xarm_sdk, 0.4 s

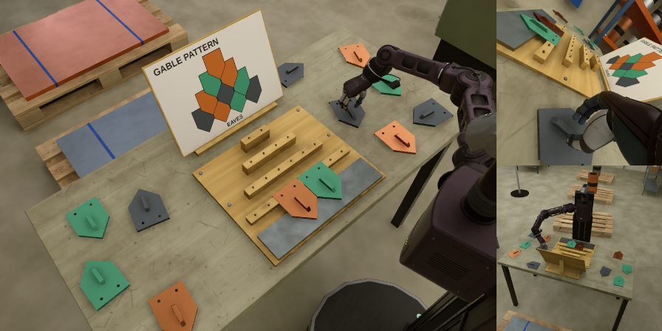R 465 -436 40, 0 0 -100, 61 79 1, 23, tips 13 22 104, 20 57 105, 5 58 105, -9 34 55, -18 33 50. Base. Camera 165 543 1055, 35 -47 -81, -81 -58 -2
arm.set_servo_cartesian([464.7, -435.9, 39.7, 179.7, 0.1, 142.1])
arm.set_gripper_position(244)
arm.move_thumb(12.6, 22.1, 104.5)
arm.move_index(19.7, 57.4, 105.2)
arm.move_middle(5.2, 58.2, 104.9)
arm.move_ring(-8.6, 34.1, 55.2)
arm.move_little(-18.1, 32.9, 50.0)
base.move(0.0, 0.0, 0.0)

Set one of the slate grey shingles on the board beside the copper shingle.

arm.set_servo_cartesian([464.3, -436.1, 19.4, 179.8, 0.2, 142.1])
arm.set_gripper_position(147)
arm.move_thumb(12.7, 29.7, 103.2)
arm.move_index(19.8, 52.4, 104.2)
arm.move_middle(5.2, 53.6, 104.0)
arm.move_ring(-8.7, 34.1, 55.2)
arm.move_little(-17.3, 32.9, 49.5)
base.move(0.0, -0.1, 0.0)
